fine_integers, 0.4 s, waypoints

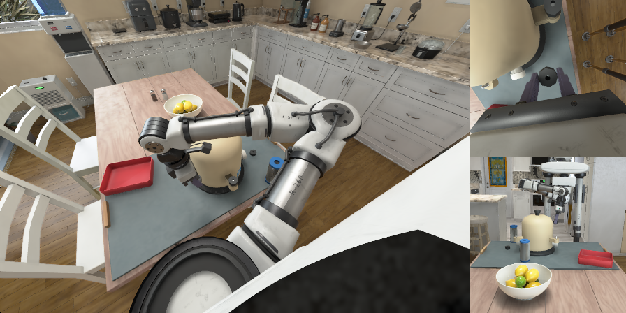R 560 -50 201, 2 -21 -98, -100 -3 -1, 35. Base. Head -27 49. Camera 240 -35 654, 58 -30 -75, -45 -89 0
55991,-5026,20053,21435,-20833,2460,3522,0,0,0,-4707,8555

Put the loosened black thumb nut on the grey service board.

54483,-5173,10358,21614,-20661,2473,2743,-1,-5,0,-4692,8551
